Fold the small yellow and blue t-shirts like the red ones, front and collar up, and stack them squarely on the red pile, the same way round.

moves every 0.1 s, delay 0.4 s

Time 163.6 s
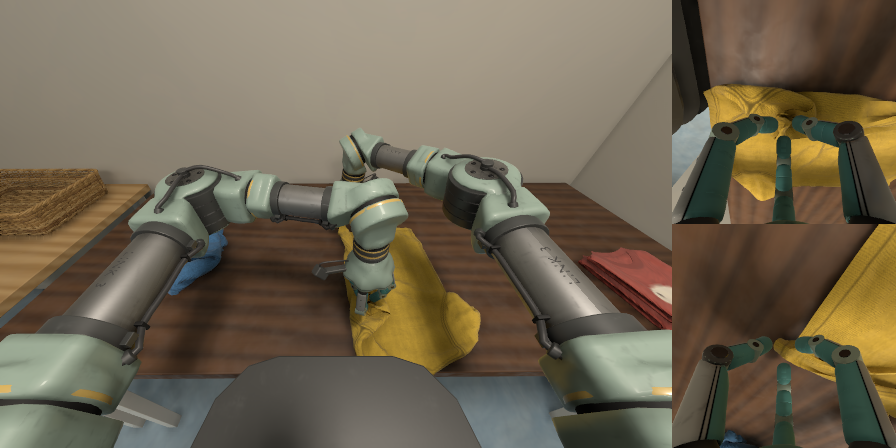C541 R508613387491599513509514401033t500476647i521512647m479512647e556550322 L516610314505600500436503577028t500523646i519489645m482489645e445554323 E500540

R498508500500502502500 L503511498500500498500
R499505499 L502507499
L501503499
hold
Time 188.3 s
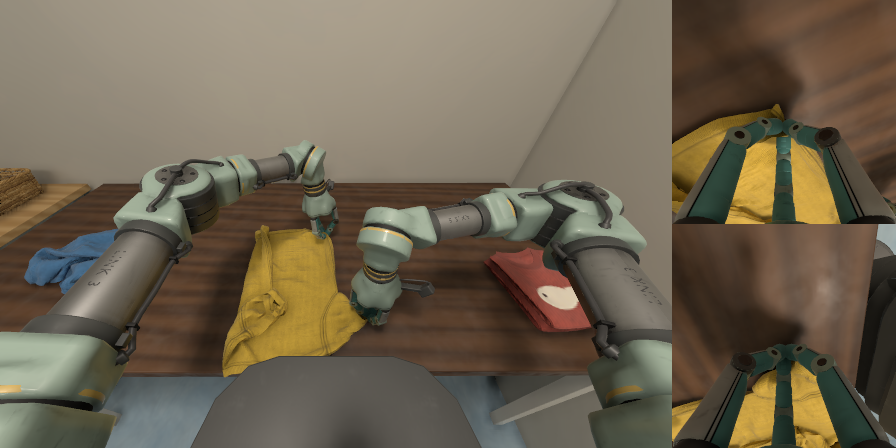C541 R519619311500600500435500424000t500496647i504505648m494503645e589554316 L492619377514599500598486512003t500506647i508495647m490493647e439551322 E500540

R493488498500498500500 L496495498500500492500
R488486497500498500500 L494494498500500490500
R484486497500498500500 L492494498500500488500
R481486496500498501500 L491494498501500487500
R479488496500498501500 L492495498500500487500
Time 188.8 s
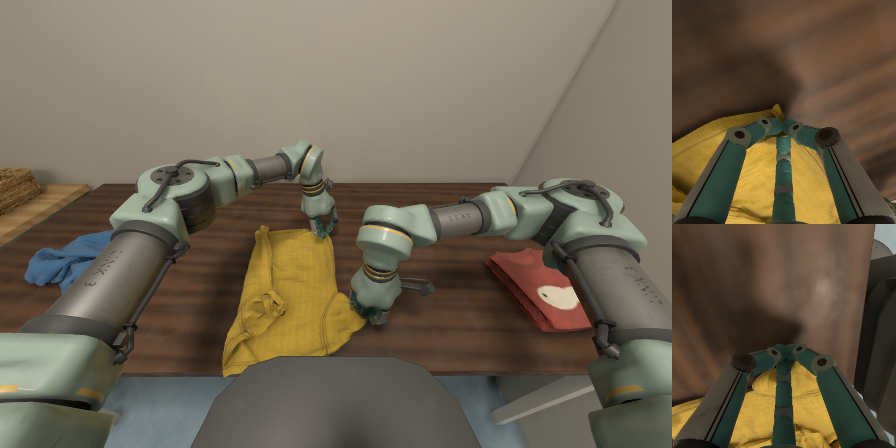C541 R518617311500600500436500423000t500496647i504505648m494503645e588553316 L491618377519598500598481512003t500506647i508495647m490493647e436552322 E500540

R478490496500498502500 L492496498500500488500
R478492496500498503500 L493497498500500489500
R477494496500498503500 L493498498500500490500
R477495496500499503500 L494498498500500490500
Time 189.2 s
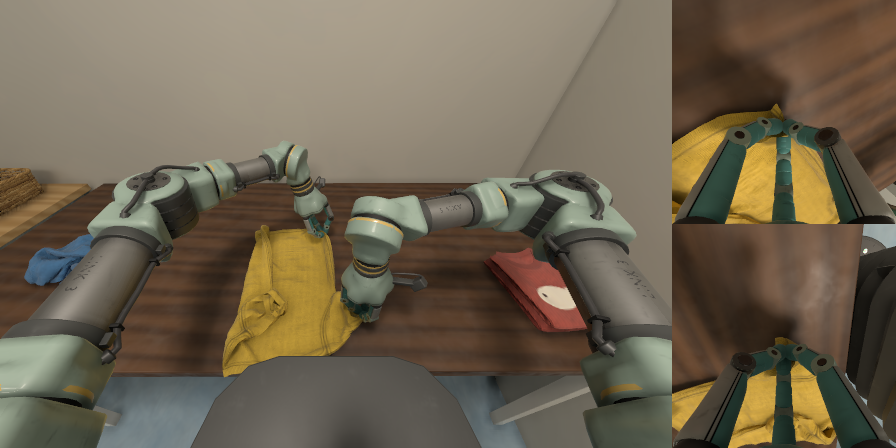C541 R514613310500600500438500422000t500496647i504505648m494503645e584551317 L490616377531595500594469512003t500506647i508495647m490494647e429554321 E500540

R477496496500499503500e481498504 L493498498500500490500
R477496496500499503500e483501504 L493498498500500491500
R477497496500499503500e481501503 L494499498500500491500
R477498497500499504500 L494499499500500491500
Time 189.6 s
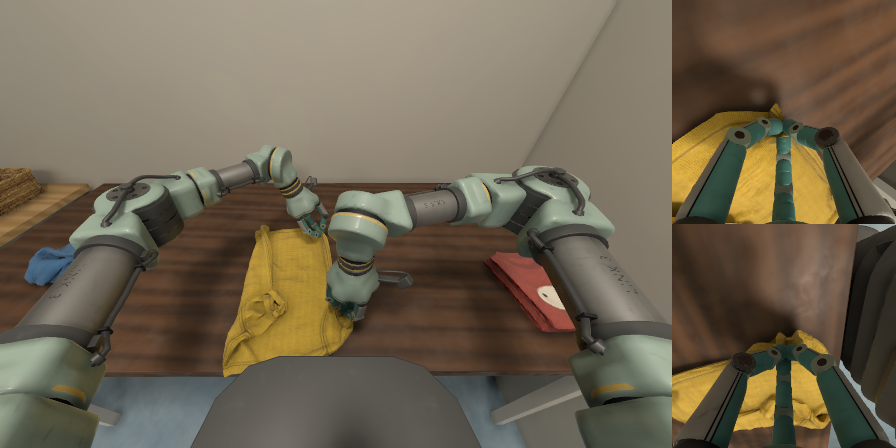C541 R505611309496600500440498420000t500496647i504505648m494503645e576551320 L487616377544590500589456512002t500506647i507494647m490493647e420558319 E500540

R477499497501499504500 L494500499500500492500
R477498498501499504500 L494499499500500492500
R477499497501499504500 L494499498500500492500
R477500497500499504500 L495500498500500492500
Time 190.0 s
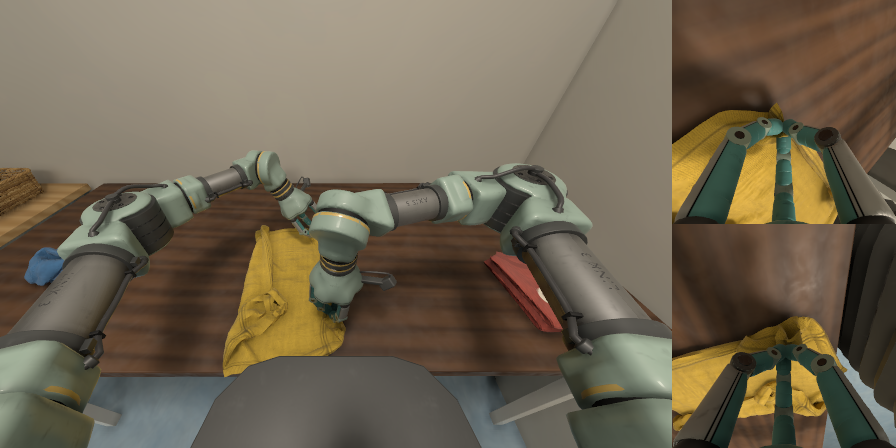C541 R497609308493600500441496420000t500496647i504505648m494503645e569550321 L485614377554584500584446512002t500506647i507494647m490493647e415561317 E500540

R477500497500500504500 L495501498500500493500
R477500497500500503500 L496501499500500493500
R478499497500500503500 L495502498500500493500
R479499498500499503500 L496501498500500494500
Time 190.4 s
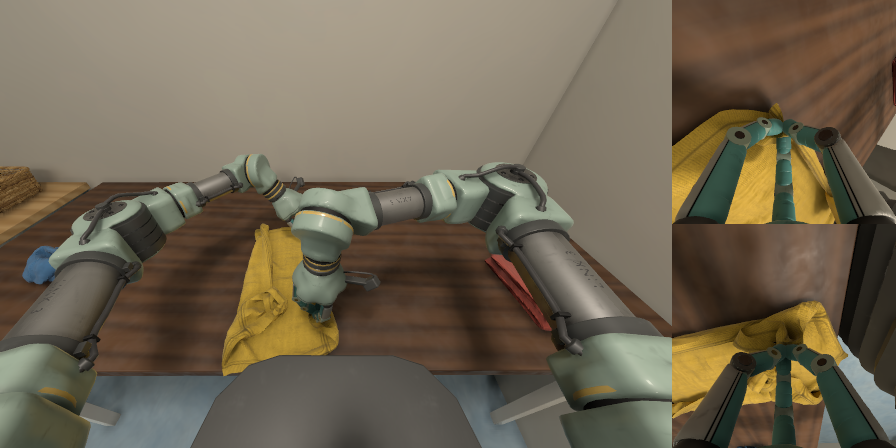C541 R488609308488599500442493419000t500496647i504505648m494503645e563551322 L483614376562579499578439512002t500506647i507494647m490493647e411565316 E500540

R482499498500499503500 L496500498500500495500
R487500498 L498500498500500496500
R492500498500500502500
R496499499
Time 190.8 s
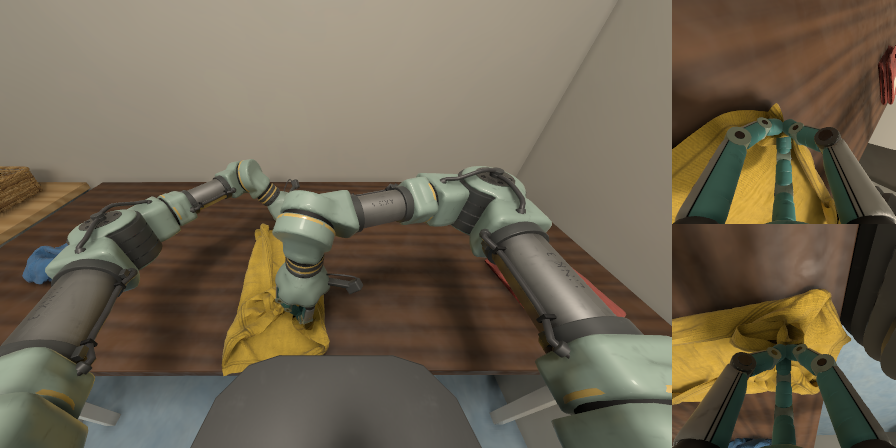C541 R480609307485599500442491419000t500496647i504505648m494503645e557552322 L482615376568573500573432512002t500506647i507494646m490494647e409568314 E500540

hold
R500499499
hold
hold
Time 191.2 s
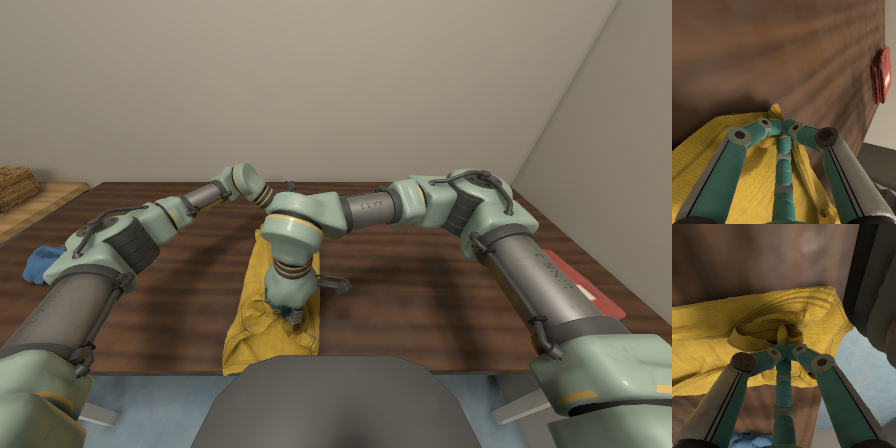C541 R476609307483599500443490418000t500496647i504505648m494503645e554554323 L481615376571571499570430512002t500506647i507495646m490494647e408570313 E500540

hold
hold
R503498499 L502499498
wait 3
R501499499
hold
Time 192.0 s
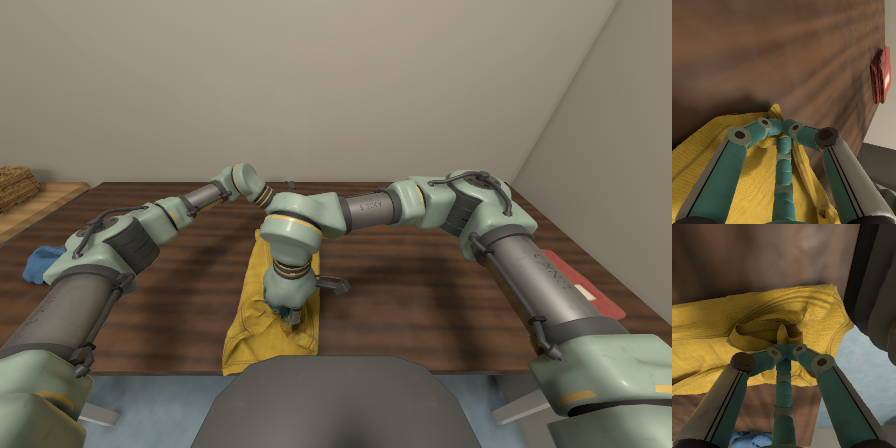C541 R476609307483598500443490418000t500496647i504505648m494503645e555554323 L481615376571571499570430512002t500506647i507495646m490494647e408570313 E500540

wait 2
R499499499 L501498499500500499500
R496500498500500499500 L500499499
R492500498 L499500498500500498500
R489501498501500498500 L498500498501500497500
R487501498 L497500498501500497500
R486502497500500498500 L497500499500500497500
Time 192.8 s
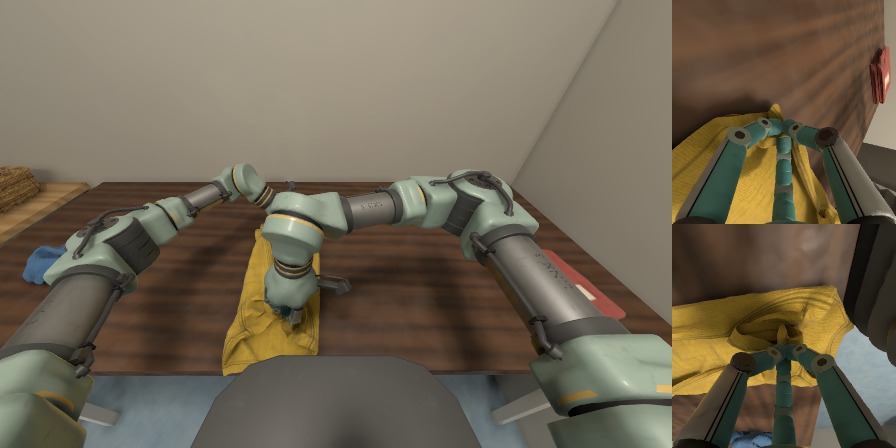C541 R476609307483599500443490418000t500496647i504505648m494503645e554554323 L481615376571570499570429512002t500506647i507495646m490494647e408570313 E500540

R486502497500500498500 L497500499500500496500
R486502497500500498500 L498501499500500496500
R486503498500500498500 L497502498500500496500
R486503498500500498500 L497501498500500496500
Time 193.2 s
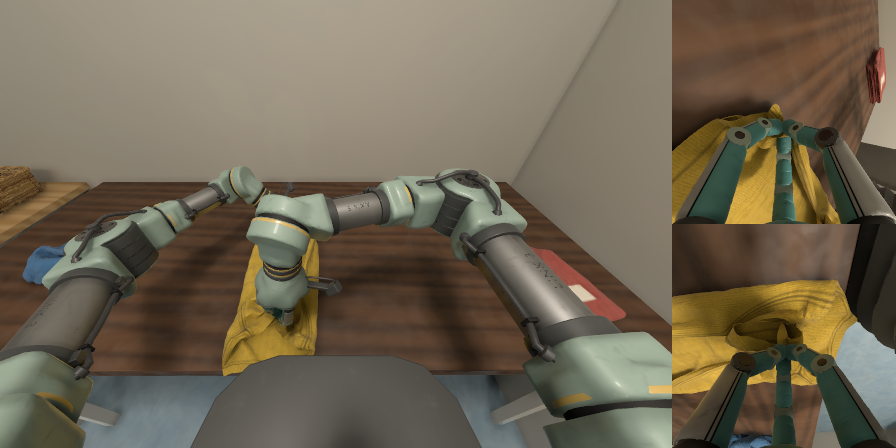C541 R472610307485599500443492418000t500496647i504505648m494503645e548553322 L480616376573568500567427512002t500506647i507495646m490494647e407572312 E500540

R488503498 L497501498
R490502498500500499500i462475458 L498500498500500497500
R492502498500500499500 L499500498
R495501499 L500500498500500498500
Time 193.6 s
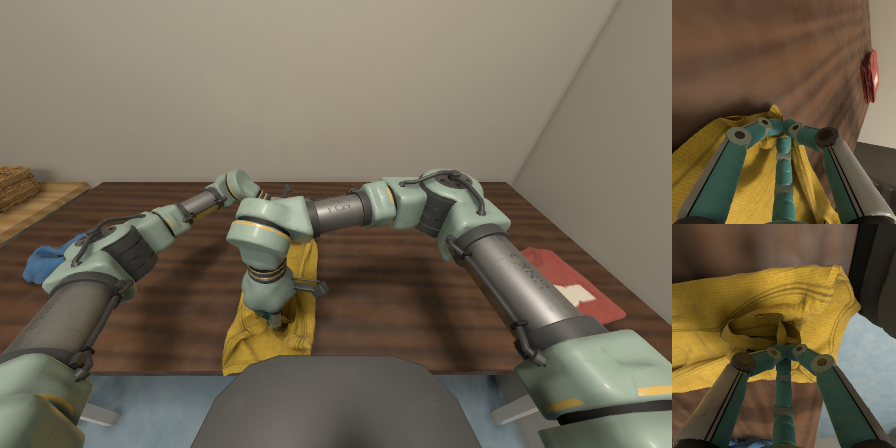C541 R466611306488599500443493418000t500496647i504505648m494503645e542553322 L479617376577564499564424512002t500506647i507495646m490494647e406574312 E500540

R497500499
hold
hold
hold
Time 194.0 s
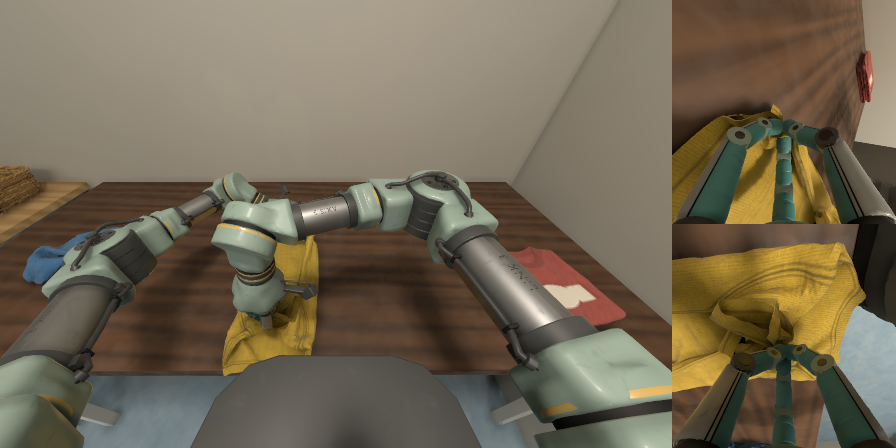C541 R463613306489599500443494418000t500496647i504505648m494503645e538553321 L478617376579562499561422512002t500506647i507495646m490494647e405575311 E500540

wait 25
R500500498
R498500497
R496502495
R494502494
R494503494
R494502494
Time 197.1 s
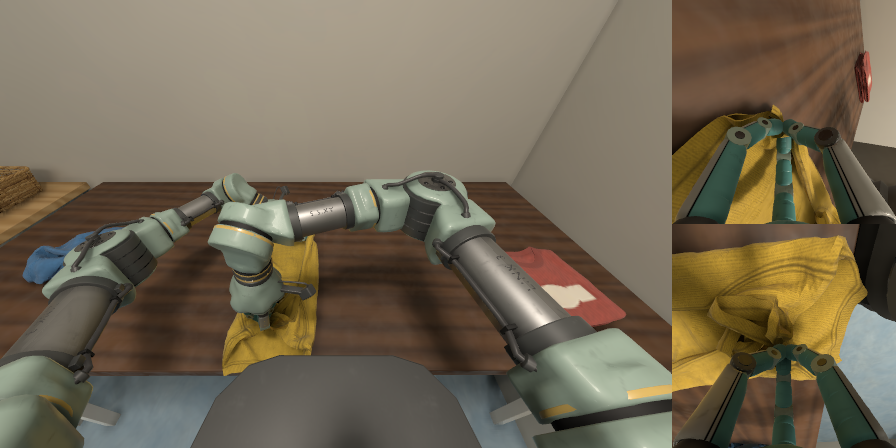C541 R462613306489599500443494418000t500496647i504505648m494503645e537553321 L478617376579561499561422512002t500506647i507495646m490494647e405576311 E500540

R495502495
R497501496
Rt500522484i472482473m527485478
Rt500517488i478485481m521489485
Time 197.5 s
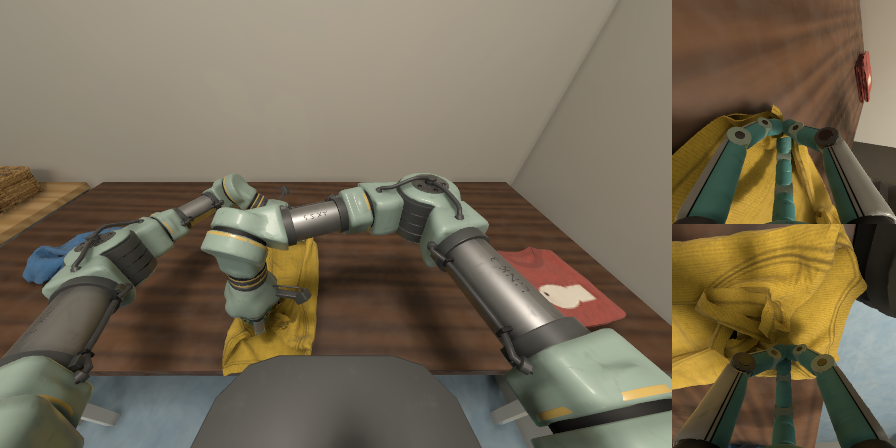C541 R460614304489599500443494418000t500496647i504505648m494503645e535554321 L478617376579561499561422512002t500506647i507495646m490494647e405576311 E500540

Rt500512492i484489486m515493490
Rt500507495i490493492m509497495
Rt500502498i496497497m503501499
Rt500502498m503501499
Rt500500498i497498497m501501499 L500498499t500472479i469519469m534520469
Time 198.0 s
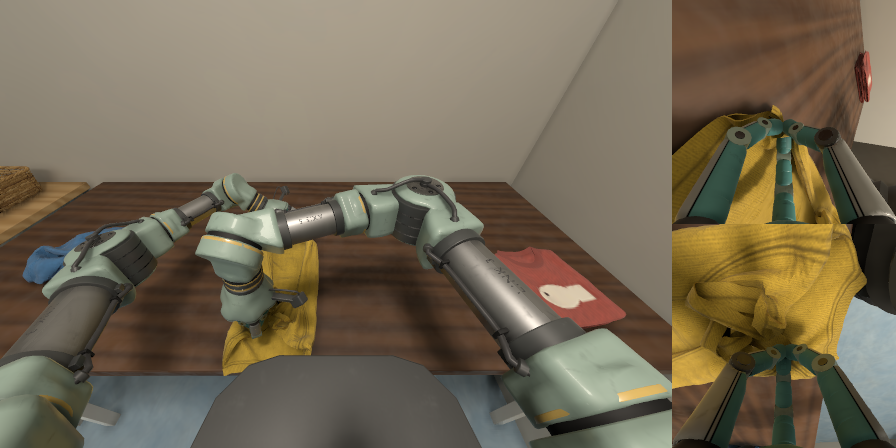C541 R459615303489599500443494418000t500494646i505505648m493504646e533555320 L478617376579561499561422512002t500506647i507495646m490494647e405576311 E500540

R500498499t500493500i504502499m495505500 Lt500489490i484510485m519511485
Rt500485501i512507500m489508501 L500497499t500510498i505498497m498499497
R500497499t500484501i514508500m487509501 L500497498t500517500i514493501m490494500
Rm491505501 L499497498t500519502i517489504m489493501
R500497499t500496500i506503500 L499497498t500512502i512493503
Ri502500500m499500500 L499497499t500503501i504497501m497498501
L499497499t500499500
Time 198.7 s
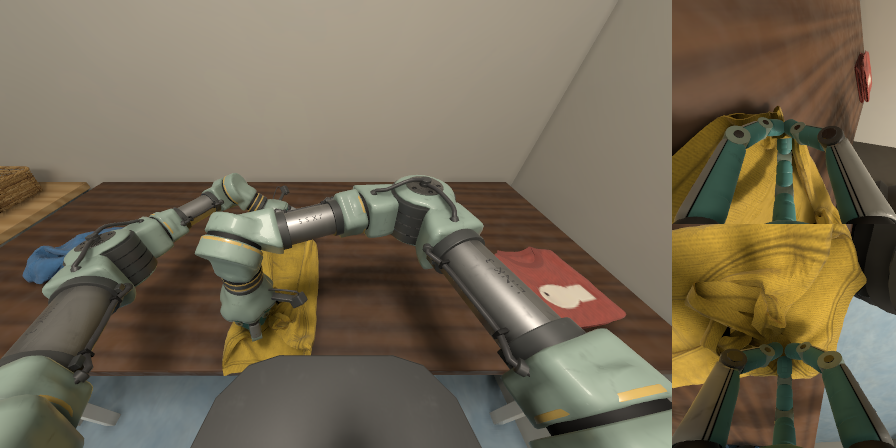C541 R459615303489599500443494418010t500487646i509507647m488508646e533555320 L478617376579561499561422512002t500508645i506497643m489494645e405576311 E500540

R501497499t500501500m501499500 L499497499i499500500
hold
R501494499i499499500 L499496498500499501500
R501488499 L497494498499498502500
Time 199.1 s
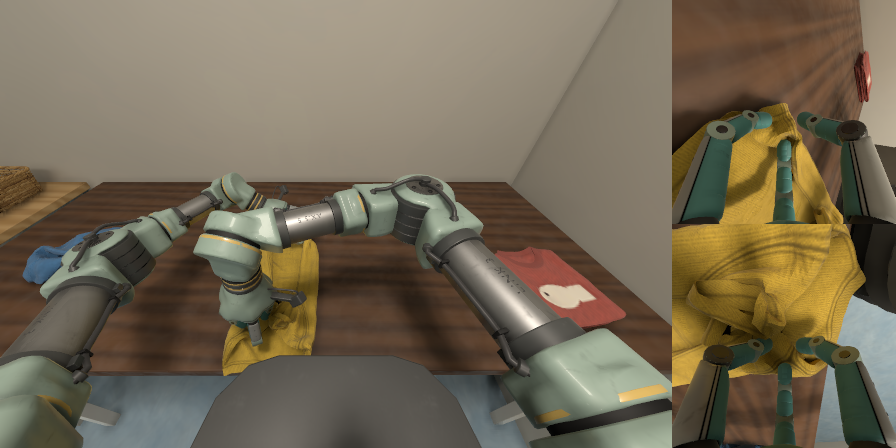C541 R459614303489599500443494418032t500476647i520513647m480513647e533554320 L477616376579561499561422512034t500525647i521488647m479488646e405575311 E500540

R503480500t500501500i499499500m500499500 L491490498497497503500
R507472501 L483486498496497504500
R510470502 L477482498494495506500
R512471503500499499500 L475480498494493509500
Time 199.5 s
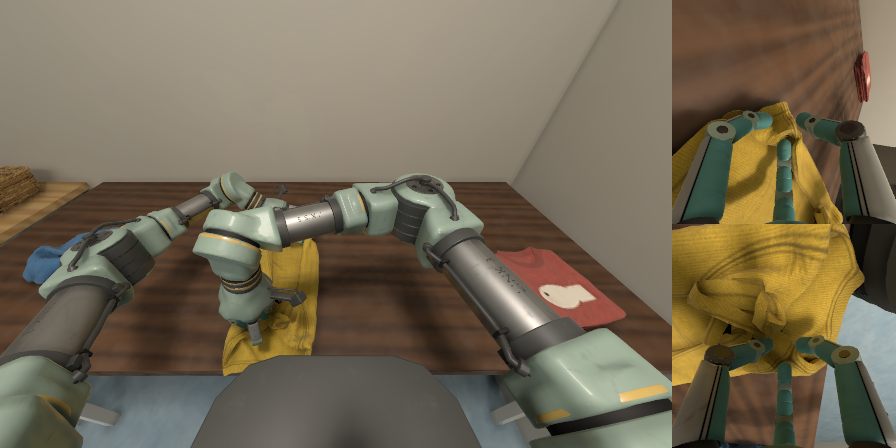C541 R459613303489599500443494418030t500477647i520512647m481512647e533553320 L477616376579562500561422512032t500525647i521488647m479488647e404574310 E500540

R514476505501497498500 L475481497493491511500
R517480506501496498500 L476481495492490512500
R522482509501496498500 L475481492492490513500
R526483511500496498500 L474479490492490514500
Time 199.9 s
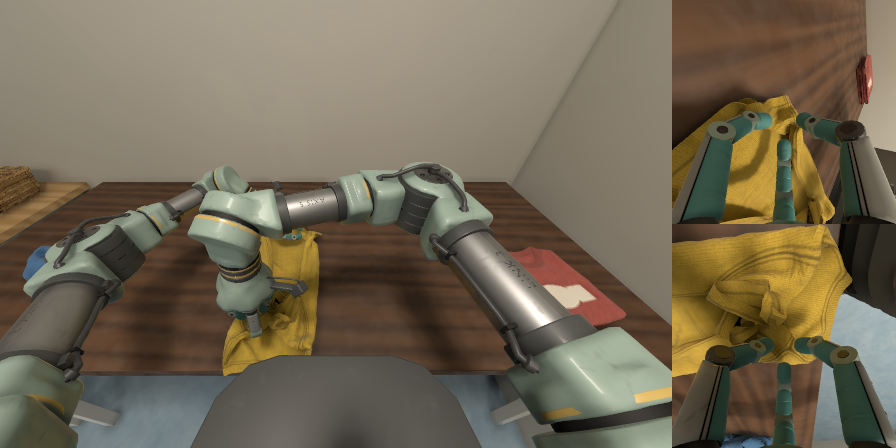C541 R460606304489599500442494418029t500478647i519511647m480511647e535548320 L472612376576565500564425518032t500525647i521488647m479488647e402571310 E500540

R529484514500496498500 L472479488492489514500
R532485515500496498500 L471478487492489514500
R533486515500496498500 L470479487492489514500
R534487515500496498500 L471480487492489514500
